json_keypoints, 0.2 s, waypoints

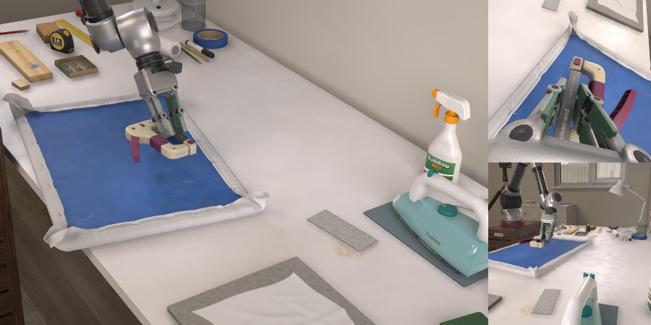R 712 -461 109, 3 -59 -80, -100 -7 1, 22. Camera -109 -1913 998, 50 70 -51, 83 -56 4
{"arm": {"points": [708.3, -389.6, 205.5, 732.6, -459.3, 108.6, 691.1, -462.3, 109.2]}}

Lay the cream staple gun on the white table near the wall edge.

{"arm": {"points": [761.0, -369.9, 207.2, 785.6, -436.3, 109.7, 766.1, -441.0, 110.1]}}
